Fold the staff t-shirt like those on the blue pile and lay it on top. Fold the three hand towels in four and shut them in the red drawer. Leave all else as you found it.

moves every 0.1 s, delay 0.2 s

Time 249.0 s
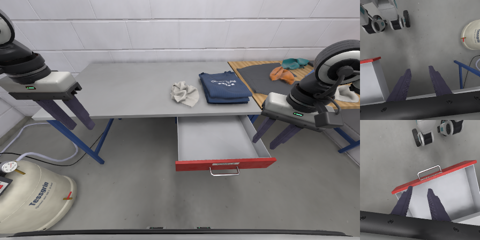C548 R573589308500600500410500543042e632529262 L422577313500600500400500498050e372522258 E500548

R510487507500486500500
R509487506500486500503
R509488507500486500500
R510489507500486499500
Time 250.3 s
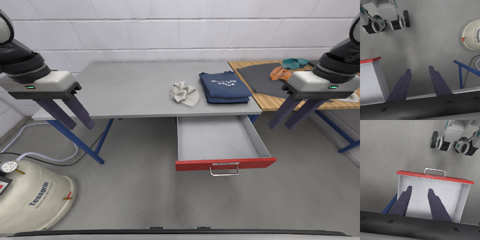C548 R582577315500600499400500496045e632527261 L422577313500600500400500498050e372522258 E500548

B501500503
B503500509
B505500516
B506500523
R500500500500499500500 B508500530
R500500500 L499500499 B510500536
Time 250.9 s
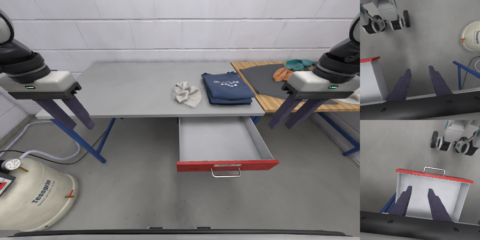C548 R582577315500600500400500497045e631527263 L422577313500600500400500498050e371522257 E500548

B512501541
R499500501 B513501547
B514501552
B516501557
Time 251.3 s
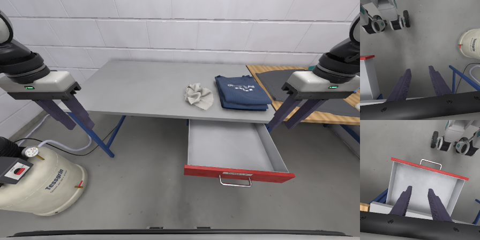C548 R582577315499600500400499496045e632527261 L421577313500600500400500498050e372522258 E500548

B518501562
B519501567
B519501570
R499500500 L499500499 B520501573
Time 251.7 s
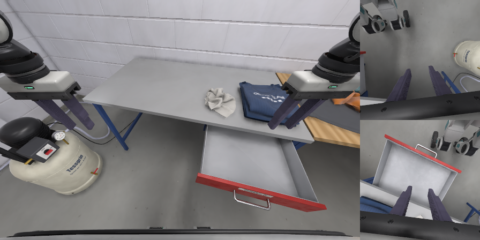C548 R582577315499600499400499496045e630527266 L421577313500600500400500498050e370522256 E500548

B521501577
B522502579
B522502581
B523502582
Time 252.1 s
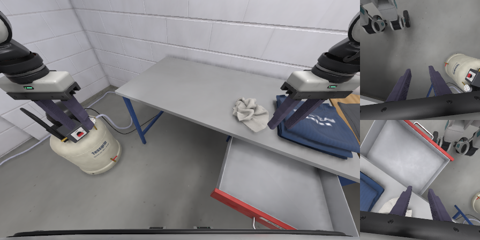C548 R582577315499600499400499496045e632527262 L421577313500600500400500498050e371522258 E500548

B523502583
B523502583
B523501583
B523501582
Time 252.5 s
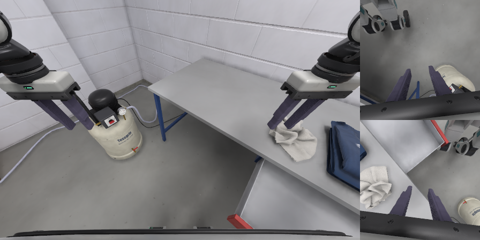C548 R582577315499600499400499496045e632527262 L421577313500600500400500498050e371522258 E500548

B523502581
B522502579
B521502577
B520501574
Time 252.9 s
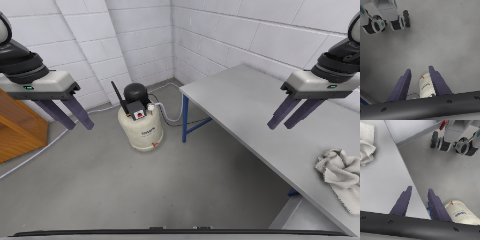C548 R582577315499600499400499496045e630527267 L421577313500600500400500498050e370522255 E500548

B519501571
B519501567
L500500500 B518501562
B516501557
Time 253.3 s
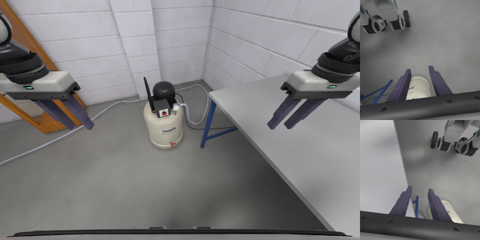C548 R582577315500600499400499496045e630527266 L421577313500600500400500498050e370522256 E500548

B514501553
B513501548
L500500500 B512500542
R501500500 B510500535
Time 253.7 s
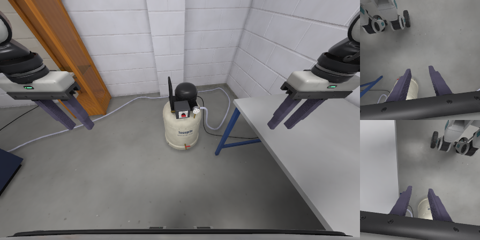C548 R582577315500600499400500496045e631527265 L421577313500600500400500498050e371522256 E500548

L501500500 B508500529
L501500500 B506500523
R500500499 B505500517
R501500499 L501500501 B503500510
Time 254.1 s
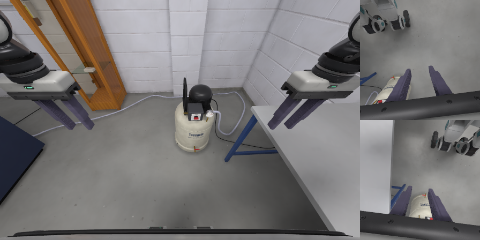C548 R582577315500600499400500496045e632527262 L421577313500600500400500498050e372522258 E500548

hold
hold
hold
hold
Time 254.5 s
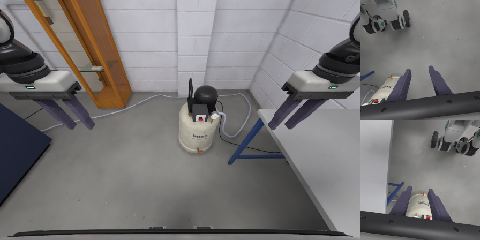C548 R582577315500600499400500496045e632527261 L422577313500600500400500498050e372522258 E500548

hold
E508497
E528490
E558480
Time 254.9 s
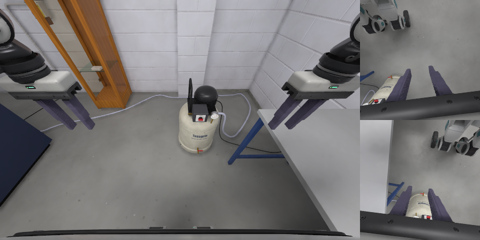C548 R582577315500600500400500496045e632527261 L422577313500600500400500498050e372522259 E500548

E590469
E618459
E639451
E651447
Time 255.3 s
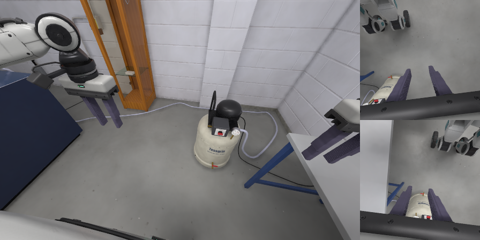C541 R605579282499600500404500529045e634529215 L453579334500600500405500532050e388524299 E519541

E654446
E646449
E629455
E604464
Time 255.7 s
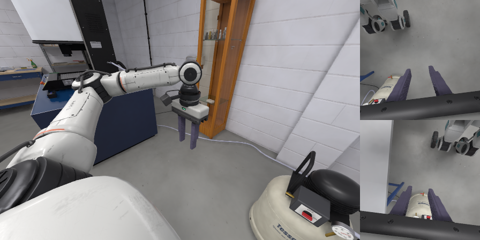C529 R616583215499600500436500577045e603533143 L518583342500600500438500579050e444528349 E553530

E572475
hold
hold
hold
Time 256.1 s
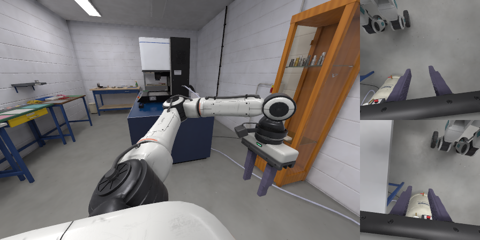C521 R599586167499600500475500597045e557536108 L564586324500600500478500597050e500531361 E578521

hold
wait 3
E496501
E480507
E452517
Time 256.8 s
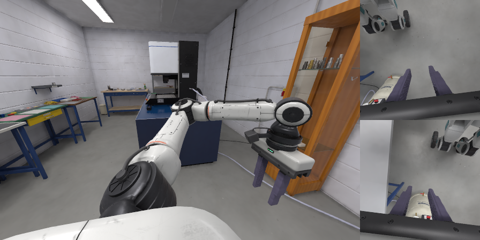C520 R597586164499600500478500598045e552536106 L567586322500600500481500598050e505532361 E580520

E420528
E390538
E367546
E352552
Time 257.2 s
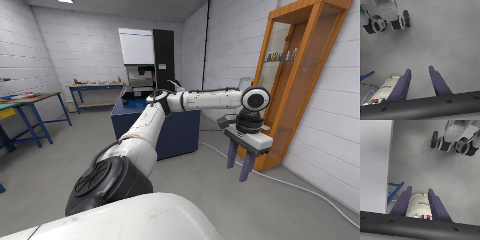C525 R609585187499600500457500590045e579535121 L544585334500600500459500591050e475530359 E567525

E346554
E351553
E365548
E387539
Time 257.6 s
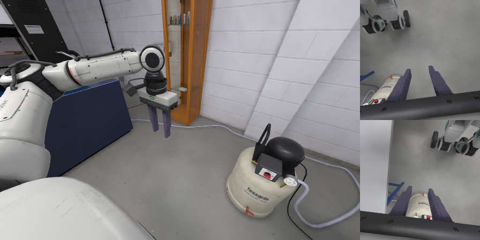C537 R613580261499600500411500547045e629530190 L473580340500600500413500549050e402526318 E530537

E417529
E451517
hold
hold
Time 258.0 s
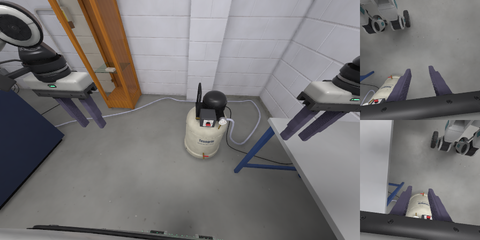C547 R584577312500600500400500499045e633527257 L424577315500600500400500501050e373522262 E502547

hold
hold
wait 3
B501500497
B503500491
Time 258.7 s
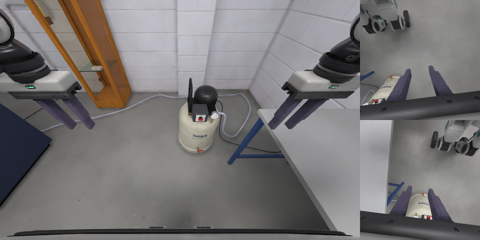C548 R582577315500600500400500496045e632527261 L422577313500600500400500498050e372522259 E500548

B506500484
B509500478
R501500500 B511500473
L501500501 B513499467
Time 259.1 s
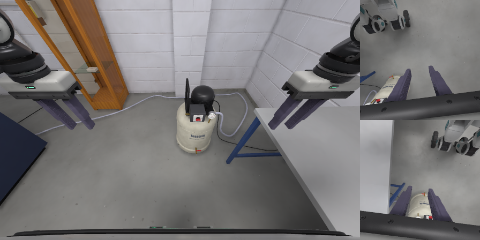C548 R582577315500600500400500496045e632527261 L422577313500600500400500498050e372522259 E500548

B515499461
B517499455
B519499450
B521499445
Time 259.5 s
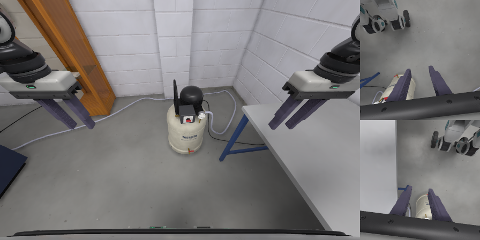C548 R582577315500600500400500496045e631527262 L422577313500600500400500498050e371522256 E500548

B522499441
R501501500 B524499436
B526499432
B528498429
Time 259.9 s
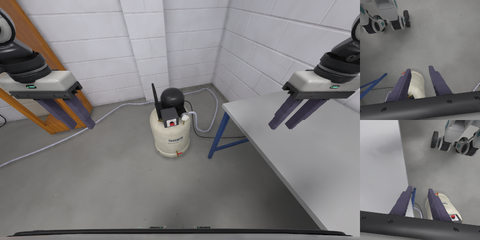C548 R583577315500600500400500496045e632527261 L422577313500600500400500498050e372522259 E500548

R500500500 L501500501 B528498426
B529498423
B530498421
B531497419
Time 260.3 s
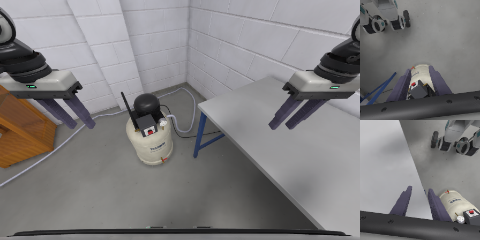C548 R583577315499600500400499496045e631527263 L422577313500600500400500498050e371522253 E500548

B532497417
B532498417
B532498417
R500500499 B532498417
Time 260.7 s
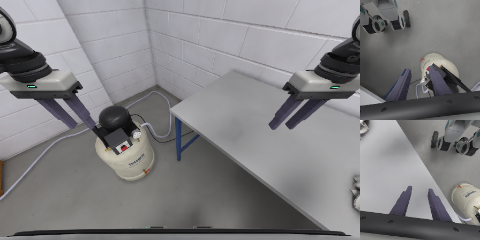C548 R583577315499600500400499496045e631527263 L422577313500600500400500498050e371522253 E500548

B531497417
B531497418
B531498419
B530498421
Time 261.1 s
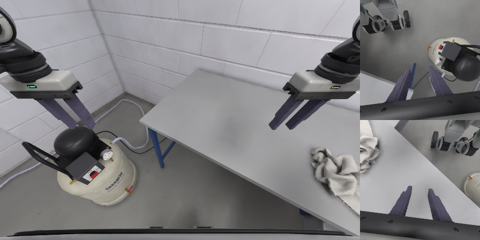C548 R583577314499600500400499496045e632527261 L422577313500600499400500498050e372522259 E500548

B529498424
B528498427
B526498431
B525499434
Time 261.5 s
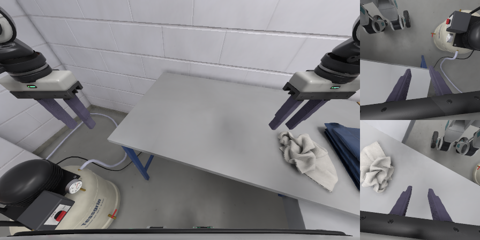C548 R583577314499600500400499496045e632527261 L422577313500600499400500498050e372522259 E500548

B524499438
B522499443
R500500501 B520499448
L500500499 B518499452
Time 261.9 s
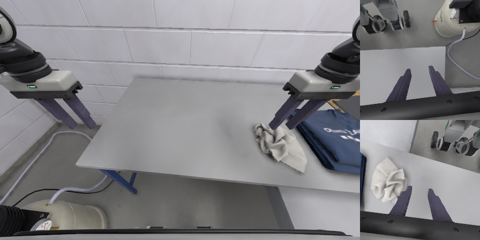C548 R583577314499600500400499496045e631527262 L422577313500600499400500498050e371522255 E500548

L499500499 B516499457
B514499463
R499500500 B512500469
B510500475
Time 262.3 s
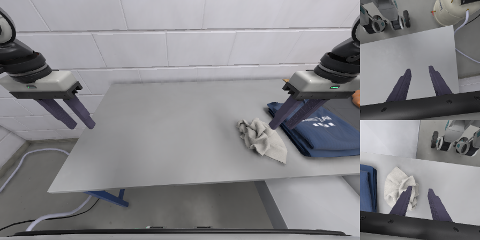C548 R583577315499600500400499496045e631527262 L422577313500600500400500498050e371522256 E500548

B507500482
B505500488
L499500499 B502500494
L499500499
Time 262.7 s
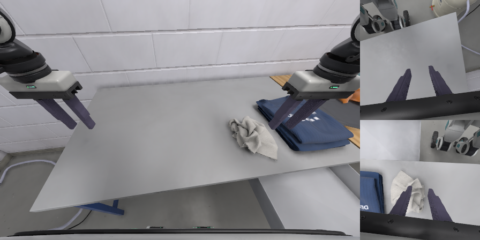C548 R582577315499600500400499496045e632527261 L422577313500600500400500498050e372522258 E500548

hold
hold
hold
R500506502501502500500
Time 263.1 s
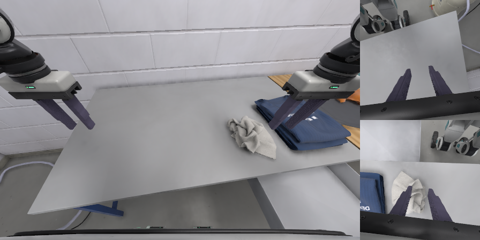C548 R582577315500600500400499496045e632527261 L422577313500600500400500498050e372522259 E500548

R499514504502505500497
R499521505503508499500
R499526507504509499500
R499531509505511500500
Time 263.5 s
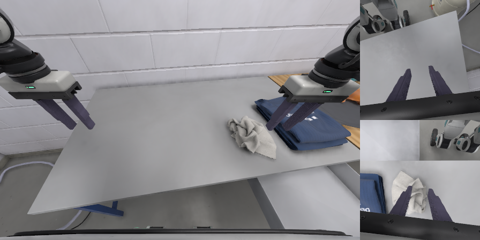C548 R582581316500600501400500501045e632528261 L422577313500600500400500498050e372522259 E500548

R499534509506512500500
R499532508506511499500
R498527507505510499500
R498520506503507500500
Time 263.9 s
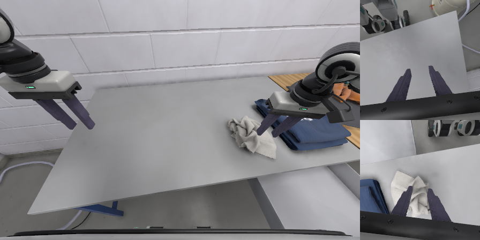C548 R582596320502600510402500520042e633533260 L422577313500600500400500498050e372522258 E500548

R499514504502505500497
R500507502502503500500
hold
hold
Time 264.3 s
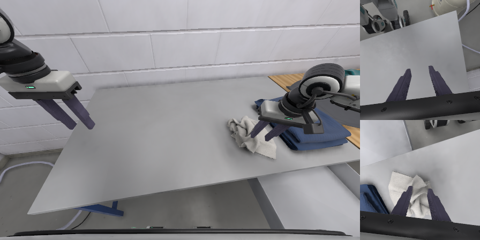C548 R581603322504599513404500528042e633534261 L422577313500600500400500498050e372522258 E500548

hold
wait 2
R503500499500502500500
R507500499499505501503
R510501498499508501500
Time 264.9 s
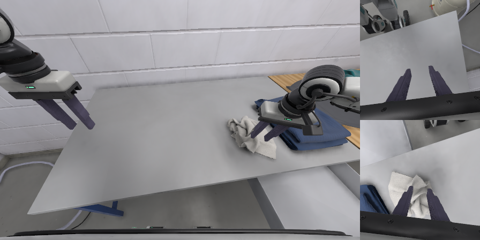C548 R581603322504599513404500528039e633534261 L422577313500600500400500498050e372522259 E500548

R513502497499510502504
R515503496499512502500
R516504496499513502505
R516506496499514503500
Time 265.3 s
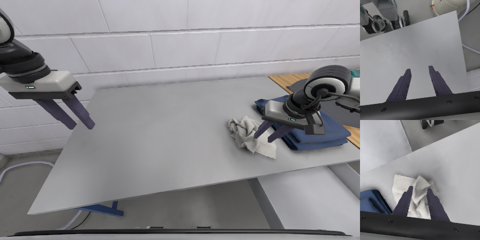C548 R585603321503599512408498538039e634535258 L422577313500600500400500498050e372522258 E500548

R515507496499514503500
R514508495499514502500
R514509496499514502503
R513510497499513503500
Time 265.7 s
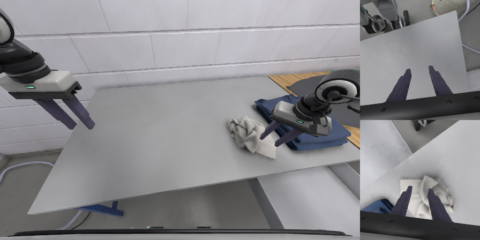C548 R593606319501600509419495559044e636536251 L422577313500600500400500498050e372522258 E500548

R513510496499513503500
R513511496499514502500
R511512497499514502503
R510514497498514502500
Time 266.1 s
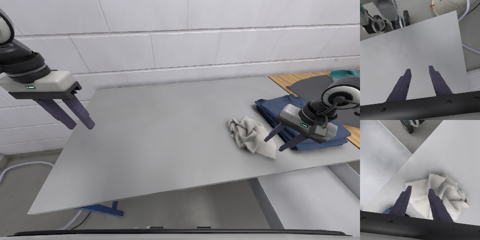C548 R598610317499600508432494573047e637537248 L422577313500600500400500498050e372522258 E500548

R510514497499514503500
R510517497500514502500
R510521497500514501500
R508523498500512500500
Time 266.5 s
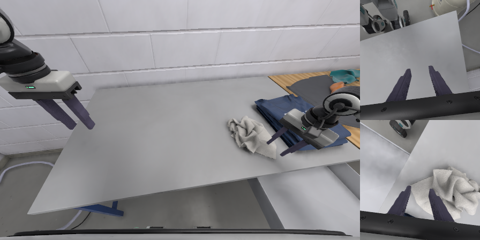C548 R603616316497600506449493586050e638538245 L422577313500600500400500498050e372522258 E500548

R506523498500510500500
R504518499500508500500
R503513499500505499500
R501507500500502500500
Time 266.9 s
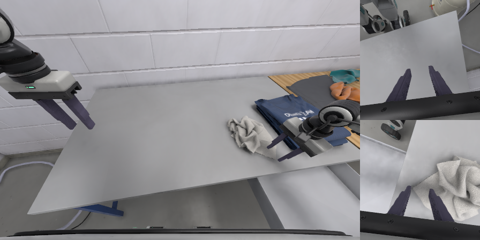C548 R607627315497600506468493594050e638539245 L422577313500600500400500498050e372522258 E500548

R501502500500501500500
hold
hold
hold
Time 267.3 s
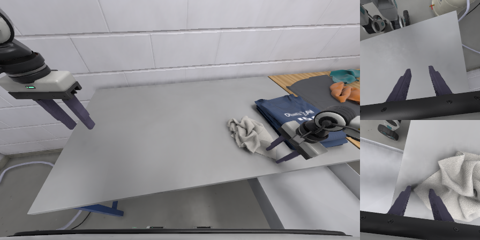C548 R607629315498600506471493596050e638540245 L422577313500600500400500498050e372522258 E500548

R500501500
R500502500
R500503500
R500503500
R500503500
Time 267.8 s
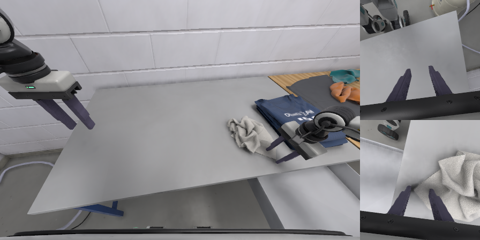C548 R607630315498600506471493596050e638540245 L422577313500600500400500498050e372522259 E500548

hold
hold
R499501501500500500494
R499501502
R499500503500500500487
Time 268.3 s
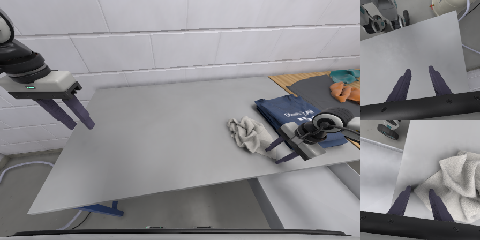C548 R607631315498600506471493596050e638540245 L422577313500600500400500498050e372522259 E500548

R499500504
R499500504500500500482
R499500503
R499501503500500500490
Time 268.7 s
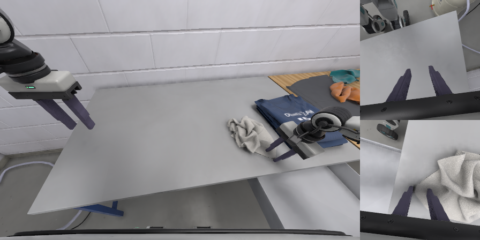C548 R607631316498600507471493596037e638540247 L422577313500600500400500498050e372522259 E500548

R499503504500500500490
R499504503500500500497
R499503503
R499503504500500500490
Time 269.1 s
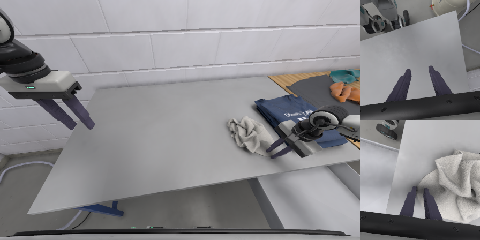C548 R606631318498600507471493596021e637541249 L422577313500600500400500498050e372522259 E500548

R499503504500500500490
R499503503500500500490
R500503502499500500495
R499503503499500500494
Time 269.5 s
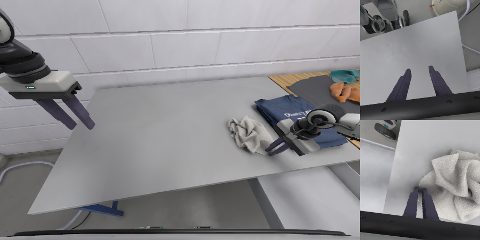C548 R606631320498600507471493596011e637541250 L422577313500600500400500498050e372522259 E500548

R499503503500500500494
hold
R500503500
hold
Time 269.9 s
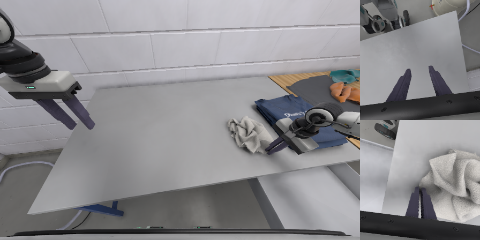C548 R606631321498600507471493596006e637541251 L422577313500600500400500498050e372522259 E500548

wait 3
R499496501
R499488501
R498478502501500501500
R496471502502500501500
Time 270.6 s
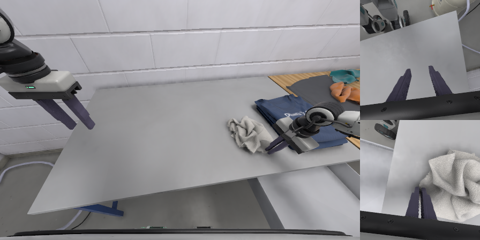C548 R605629321498600507471493596006e636541251 L422577313500600500400500498050e372522258 E500548

R495466503503500500500
R494462505503500500500
R494460505502499501500
R493461505502499501500
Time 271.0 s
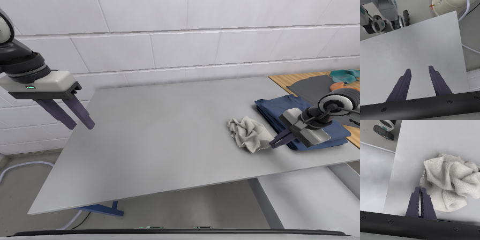C548 R604616322497599511471489595006e637539248 L422577313500600500400500498050e372522259 E500548

R492462506503500501500
R491462507505500502500
R489461508506500502500
R489461509507500502490
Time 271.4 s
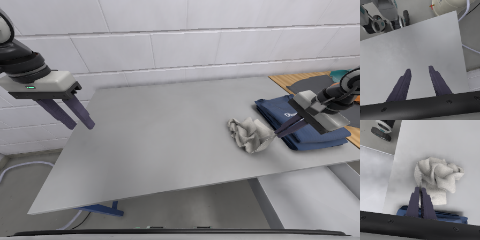C548 R600598325495599515471484594006e637536247 L422577313500600500400500498050e372522258 E500548

R488461511507500502500
R487461511506500502500
R486461511506500502500e497490508
R485462512507500502500
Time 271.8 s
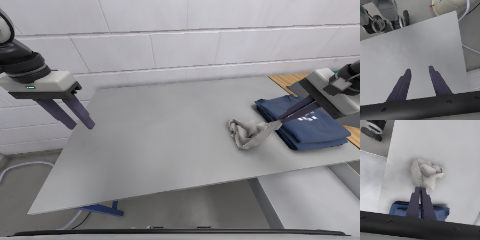C548 R594579329492596526472473592005e637533249 L422577313500600500400500498050e372522259 E500548

R485462512507500502500
R483463511507500503500
R483464511507500502500
R483464511507500502500
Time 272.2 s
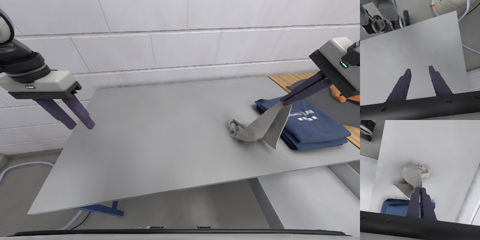C548 R588564333489593534473464589005e636530253 L422577313500600500400500498050e372522259 E500548

R481465511507500502500
R480466510507500502500
R480467509508500503500
R479467509509499503500
